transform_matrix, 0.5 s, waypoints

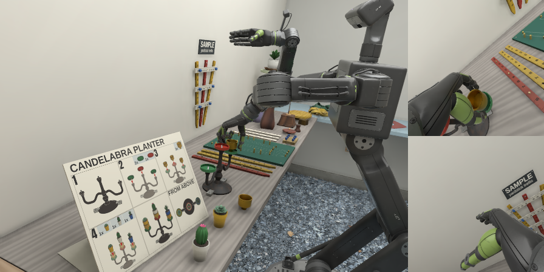R 505 -121 569, 62 75 -23, 78 -61 13, 96, tips 15 -12 123, 21 106 124, 4 106 125, -13 107 122, -28 104 102. L 466 54 151, -1 1 -100, -97 23 1, 56, tips 15 -11 124, 23 -82 126, 6 -82 126, -10 -40 66, -21 -39 60. Base. Camera 296 1258 545, 22 -93 -29, -96 -26 9
right matrix: 0.045 0.781 0.622 0.505 0.264 -0.610 0.747 -0.121 0.963 0.131 -0.234 0.569; gripper: 0.096; thumb: 0.015 -0.012 0.123; index: 0.021 0.106 0.124; middle: 0.004 0.106 0.125; ring: -0.013 0.107 0.122; little: -0.028 0.104 0.102
left matrix: -0.225 -0.974 -0.008 0.466 -0.974 0.225 0.010 0.054 -0.008 0.010 -1.000 0.151; gripper: 0.056; thumb: 0.015 -0.011 0.124; index: 0.023 -0.082 0.126; middle: 0.006 -0.082 0.126; ring: -0.010 -0.040 0.066; little: -0.021 -0.039 0.060
base: 0.000 0.000 0.000

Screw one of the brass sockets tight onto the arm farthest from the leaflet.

right matrix: 0.045 0.782 0.622 0.505 0.265 -0.610 0.747 -0.123 0.963 0.131 -0.234 0.569
left matrix: 0.616 -0.788 -0.013 0.467 -0.787 -0.616 0.015 0.055 -0.020 0.001 -1.000 0.152; gripper: 0.046; thumb: 0.015 -0.014 0.124; index: 0.023 -0.076 0.126; middle: 0.006 -0.075 0.126
